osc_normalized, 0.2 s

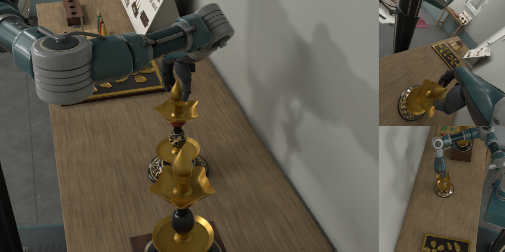R 465 -186 237, 0 0 -100, -48 88 0, 40, tips 15 19 125, 24 74 125, 6 75 125, -10 40 66, -22 39 60. Base. Camera 402 -1246 888, 7 81 -58, 100 -8 0

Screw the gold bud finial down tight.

[0.001, -0.003, -0.001, 0.000, 0.001, 0.684, 0.17, 0.000, 0.000, 0.000, 0.000, 0.000, 0.000, 0.000, 0.000, 0.000, 0.000, 0.000, 0.000, 0.000, 0.000, 0.000, 0.000, 0.000, 0.000]
